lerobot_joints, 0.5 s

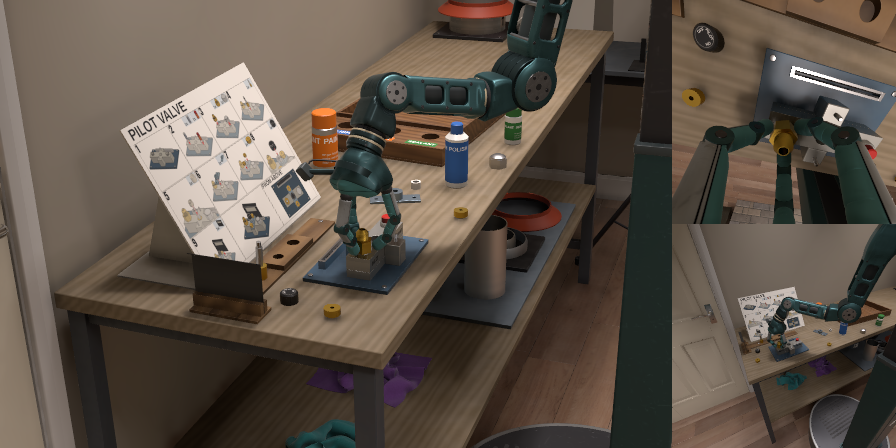R joints -46 6 95 18 -66 151, 334 310 917, 0 0 -100, -29 -96 0, 29, tips 0 -23 152, 20 11 152, -20 11 152. Torso joints 829. Base. Camera -199 1774 1636, 34 -85 -40, -94 -35 -3
{"j1.pos": -46.2, "j2.pos": 6.4, "j3.pos": 95.3, "j4.pos": 18.3, "j5.pos": -66.0, "j6.pos": 151.3, "grip.pos": 20, "thumb_x.pos": 0.0, "thumb_y.pos": -23.2, "thumb_z.pos": 152.4, "index_x.pos": 19.8, "index_y.pos": 11.4, "index_z.pos": 152.3, "middle_x.pos": -19.9, "middle_y.pos": 11.5, "middle_z.pos": 151.8, "t1.pos": 829.4, "forward.pos": 0.0, "left.pos": 0.0, "turn_left.pos": 0.0}

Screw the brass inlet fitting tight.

{"j1.pos": -40.7, "j2.pos": 14.4, "j3.pos": 84.4, "j4.pos": 39.2, "j5.pos": -90.7, "j6.pos": 102.5, "grip.pos": 25, "thumb_x.pos": 0.0, "thumb_y.pos": -27.3, "thumb_z.pos": 152.5, "index_x.pos": 22.8, "index_y.pos": 12.4, "index_z.pos": 152.3, "middle_x.pos": -22.6, "middle_y.pos": 12.9, "middle_z.pos": 151.9, "t1.pos": 829.3, "forward.pos": 0.1, "left.pos": 0.0, "turn_left.pos": 0.0}
